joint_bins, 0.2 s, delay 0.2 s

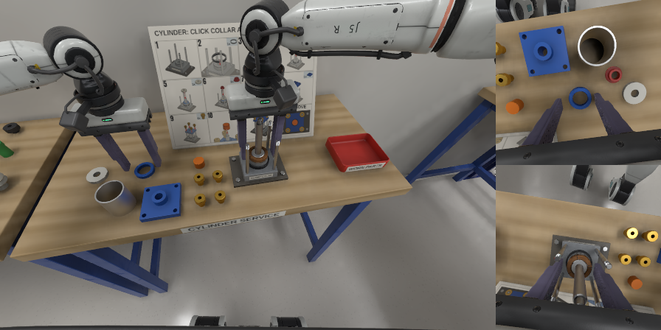R joints 107 12 -106 81 -71 81 -126, 486 -23 67, 0 0 -100, -19 98 0, 63. L joints 96 52 -96 100 -87 88 -122, 473 270 35, 0 0 -100, -19 98 0, 65. Torso joints 279. Base. Head 0 50. Camera 147 1 423, 64 1 -77, 1 -100 0

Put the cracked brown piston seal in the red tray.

128 128 128 128 128 128 128 95 128 128 128 128 128 128 128 129 128 128 128 128 128 128
